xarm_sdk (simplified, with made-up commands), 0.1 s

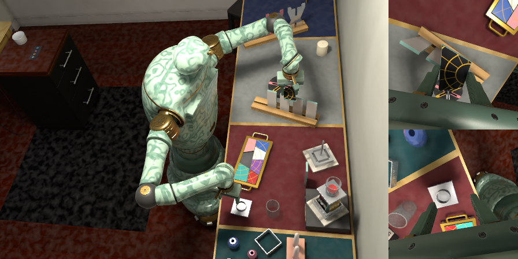R 403 -359 126, 1 1 -100, -100 -7 -1, 65. L 479 191 210, -1 0 -100, -93 -36 0, 51. Base. Camera 801 -943 1635, -37 46 -81, 89 43 -17
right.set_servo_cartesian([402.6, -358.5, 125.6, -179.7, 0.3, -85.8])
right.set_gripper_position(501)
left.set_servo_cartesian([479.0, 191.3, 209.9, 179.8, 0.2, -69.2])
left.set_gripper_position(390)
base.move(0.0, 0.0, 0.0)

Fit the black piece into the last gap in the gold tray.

right.set_servo_cartesian([402.6, -358.3, 125.3, -179.6, 0.0, -85.8])
left.set_servo_cartesian([457.9, 132.3, 210.2, 179.8, 0.3, -72.2])
left.set_gripper_position(344)
